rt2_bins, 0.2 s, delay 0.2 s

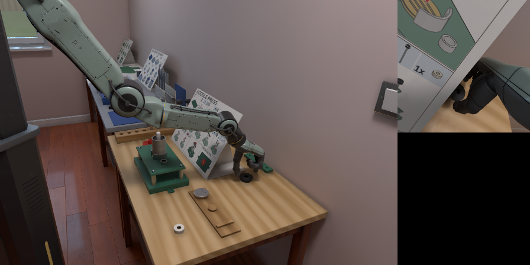R 484 -534 804, 0 0 -100, 69 -73 0, 42, tips 19 14 148, 20 99 150, 8 52 90, -13 49 79. Base. Camera -500 -677 1397, 86 31 -40, 35 -94 3

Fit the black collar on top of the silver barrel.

0 128 127 118 128 128 128 161 128 128 128 128 128 128 128 128 128 128 128 128 128 128 128
